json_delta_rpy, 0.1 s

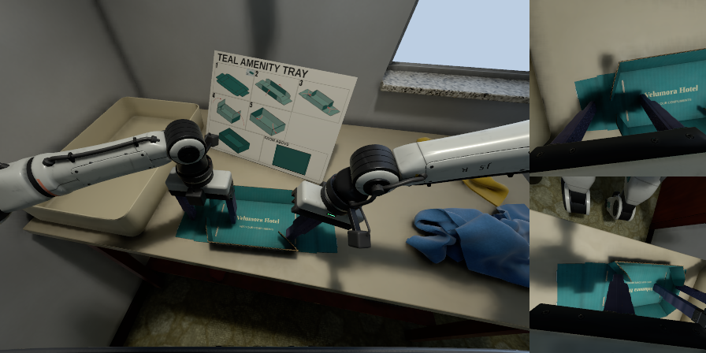R 368 -64 39, 4 38 -92, 9 92 38, 0. L 427 138 14, 0 0 -100, -10 -100 0, 99. Base. Head 0 50. Camera 145 0 520, 64 0 -77, 0 -100 0

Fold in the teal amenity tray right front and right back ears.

{"right": {"position": {"x": 11.9, "y": -8.6, "z": 4.6}, "rotation": {"roll": -2.6, "pitch": 0.1, "yaw": 0.0}}}
